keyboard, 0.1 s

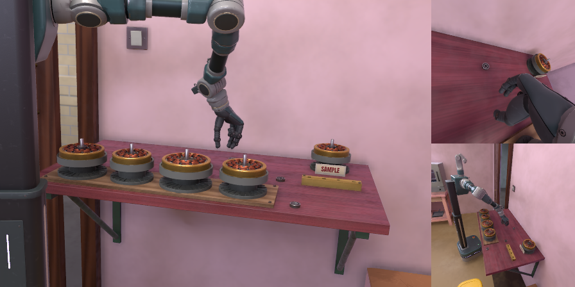R 47 382 1547, -10 99 -10, 78 14 61, 40, tips 15 19 125, 24 74 125, 7 74 125, -10 40 66, -21 39 59. Base. Camera 478, 1 24 97, 100 -4 0

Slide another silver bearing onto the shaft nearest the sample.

> d5 f6 w22 e1 l1
